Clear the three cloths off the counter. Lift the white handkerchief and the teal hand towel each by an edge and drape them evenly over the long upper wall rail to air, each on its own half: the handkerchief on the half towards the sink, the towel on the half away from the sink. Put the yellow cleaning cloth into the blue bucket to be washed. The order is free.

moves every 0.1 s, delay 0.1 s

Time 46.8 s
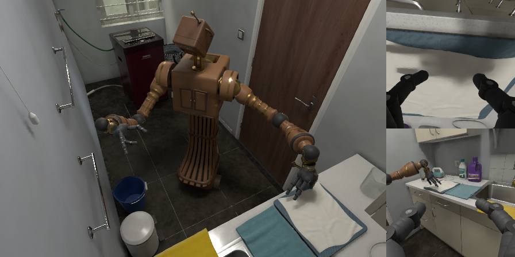C542 R431693449591500459459500409070t500456645i523602629m500543647r477603629e406742537 L646756411512596475590500544062t500541645i523397629m500461646r477399631e632720509

L501519499
R500499500 L501520499
L500515499
L500507500
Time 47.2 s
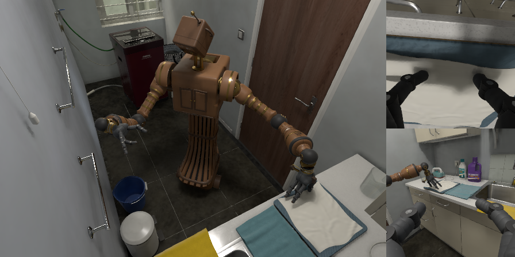C542 R431693449591500459459500409070t500456645i523602629m500543647r477603629e405742537 L646763410512596475590500544062t500541645i523397629m500461646r477397629e631723509

hold
hold
hold
L500502500t500495500m500505500
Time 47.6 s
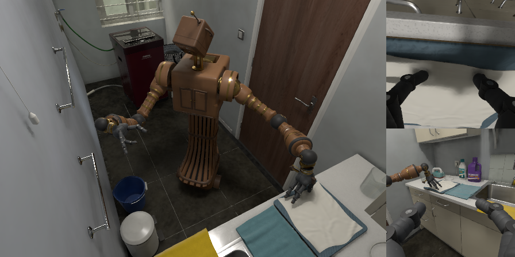C542 R431693449591500459459500409070t500456645i523602629m500543647r477603629e405742537 L646764411512596475590500544062t500541645i523397629m500461646r477397629e630723509

L500501500
hold
Lt500495500m500505500
R500499500 L500501500t500495500m500505500
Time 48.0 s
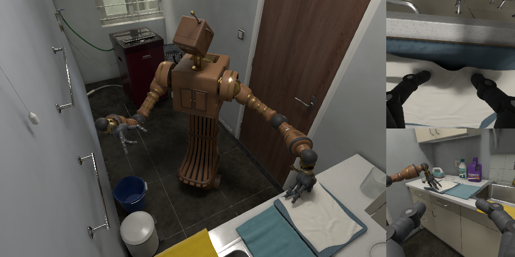C542 R431693449591500460460500409070t500456645i523602629m500543647r477603629e406742537 L646764411512596475590500544055t500538645i523397629m500465646r477397629e631723510

R499500500 L498501499t500495500m500505500
L498501498t500495500m500505500
Lt500495500m500505500
Lt500495500m500505500
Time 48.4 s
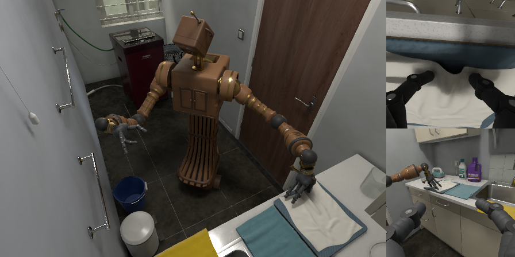C542 R431693449591500459459500409070t500456645i523602629m500543647r477603629e406742537 L646764410513596475590500544047t500535645i523397629m500470646r477397629e630724509

Lt500495500m500505500
Lt500494499m500505500
L501501501m500504500
Lt500494499m500504500
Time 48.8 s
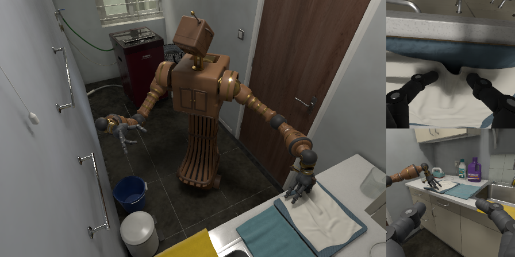C542 R431693449591500459459500409070t500456645i523602629m500543647r477603629e405742537 L646764410513596475590500544038t500531645i523397629m500476646r477397629e630724509

Lt500495500m500504500
Lm500504500
L500500500t500496500m500504500
Lt500495500m500504500
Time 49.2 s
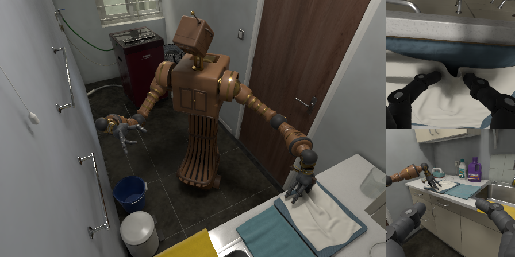C542 R431693449591500459459500409070t500456645i523602629m500543647r477603629e406742537 L646764411512596475590500544029t500527645i523397629m500480646r477397629e630723509

L499500500m500504500
Lt500495500m500504500
L500500500t500495500m500504500
Lt500495500m500505500
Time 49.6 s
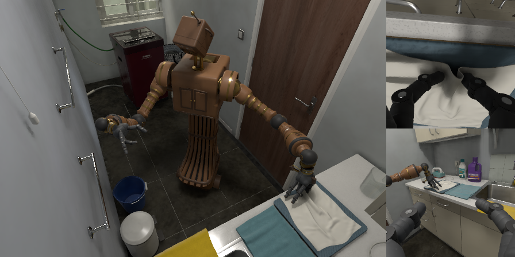C542 R431693449591500459459500409070t500456645i523603629m500543647r477603629e406742537 L646764411512596475590500544021t500523645i523397629m500484646r477397629e631723509

Lt500495500m500505500
Lt500495500m500505500
L500500500t500495500m500505500
Lt500495500m500505500
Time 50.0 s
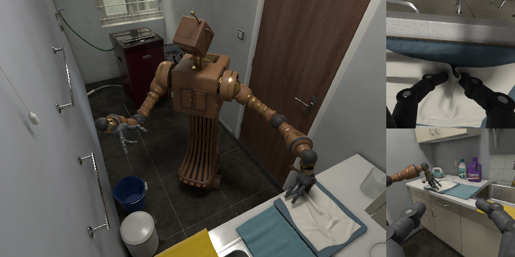C542 R431693449591500459459500409070t500456645i523603629m500543647r477603629e406742537 L646764411512596475590500544011t500518645i523397629m500490647r477397629e631723509

Lt500495500m500505500
L500499500t500495500m500505500
L501495500t500495500m500505500
L502488499t500495500m500505500
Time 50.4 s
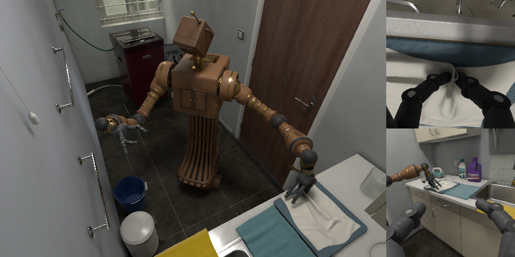C542 R431693449591500459459500409070t500456645i523602629m500543647r477603629e406742537 L646763410512596475590500544001t500513645i523397629m500495647r477397629e631723509

R500499501 L503477499501500499500t500494500
L503468498t500493499m500505499
L502457497500500500500t500494498i500501501m500509496r500501501
L499449496499499501500t500486493i500505504m500523488r500505504
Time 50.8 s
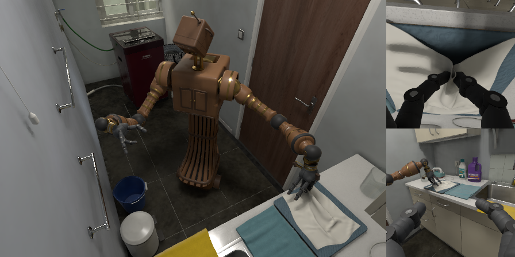C542 R431693449591500459459500409070t500456645i523602629m500543647r477603629e406742537 L647752409513596476590499544000t500512646i523397629m500494649r477397629e629721506

L489448493495497502500t500478488i500506505m500534479r500506505
L479451489492496503500t500475486i500506505m500537475r500506505
L472454488490494503500i500506505r500506505
L468456489488492504500i500506505r500506505
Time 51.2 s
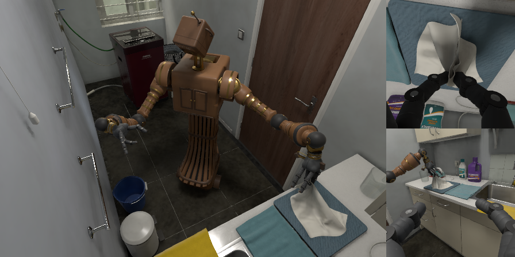C542 R431693449591500459459500409070t500456645i523602629m500543647r477603629e406742537 L641729405510594468588507548000t500512646i523403634m500495648r477403634e626716500

L465457491488491505500i500507505r500507505
L463458494488491506500i500507504r500507504
L461460496487491507500i500507504r500507504
L460462498487490509500i500507504r500507504
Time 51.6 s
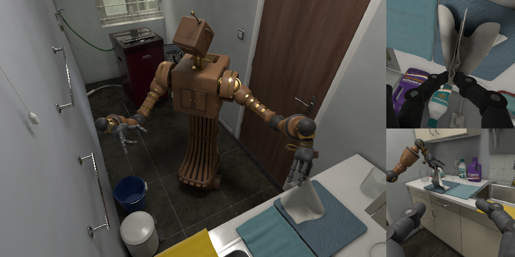C542 R431693449591500459459500409070t500456645i523602629m500543647r477603629e406742537 L625710401509587452579523557000t500511646i523411640m500495648r477411640e623714496

L458466500488489511500i500507504r500507504
L456471502489488514500i500507504r500507504
L453482501491488517500
L452492499494488520500i500503501
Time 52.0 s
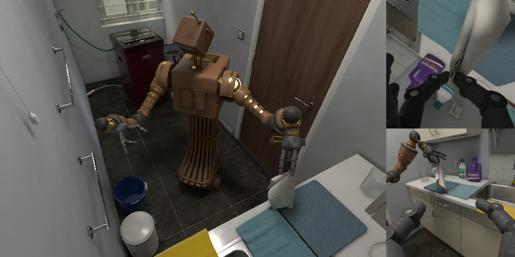C542 R431693449591500459459500409070t500456645i523602629m500543647r477603629e405742537 L605696401504578438561547563000t500511646i523419644m500495648r477419644e618715492

L450500497497489522500
L448506496499491522500i500502500r500501500
L446508497501493521500
L446507499502494520500r500501500
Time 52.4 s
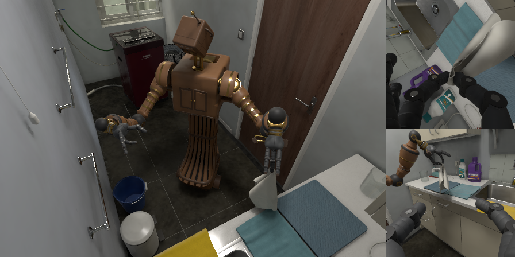C542 R431693449591500459459500409070t500456645i523602629m500543647r477603629e405742537 L582697400489575434532565569000t500511646i523422645m500495648r477421645e609721487

L446505501502496519500r500501500
L447504504503497519500
L447504505504498518500
L445504504505499517500
